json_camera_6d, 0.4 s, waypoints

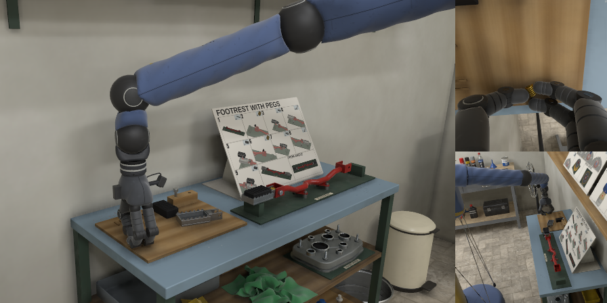R -223 219 1114, -3 96 28, 58 24 -78, 2, tips 0 -15 158, 15 12 160, -15 7 158. Camera 1370, 3 -96 -28
{"arm": {"position": [-0.223, 0.219, 1.114], "rotation": [0.817, -0.140, 0.559, 0.576, 0.243, -0.781], "gripper": 0.002, "thumb": [0.000, -0.015, 0.158], "index": [0.015, 0.012, 0.160], "middle": [-0.015, 0.007, 0.158]}}

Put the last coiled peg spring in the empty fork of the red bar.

{"arm": {"position": [-0.223, 0.210, 1.111], "rotation": [0.817, -0.140, 0.559, 0.576, 0.243, -0.780], "gripper": 0.000, "thumb": [0.000, -0.012, 0.156], "index": [0.015, 0.006, 0.158], "middle": [-0.015, 0.006, 0.158]}}
